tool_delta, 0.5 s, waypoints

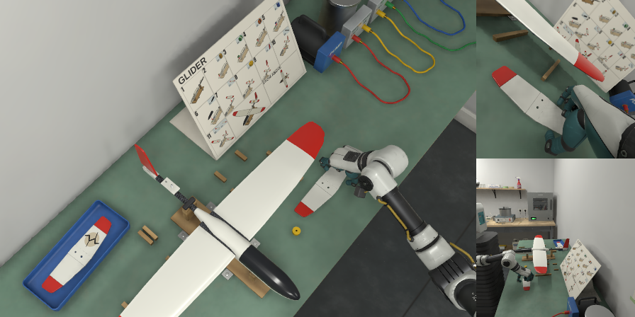R 329 1425 623, 1 100 -1, -80 2 59, 38, tips 15 10 114, 15 83 115, 6 44 75, -10 40 66, -21 40 59. Base. Camera 1441, 3 90 43, 100 -3 0

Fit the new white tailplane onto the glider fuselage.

R499507513500500500501t499500500i500500500m500500501r500500500l499500500 B500500500
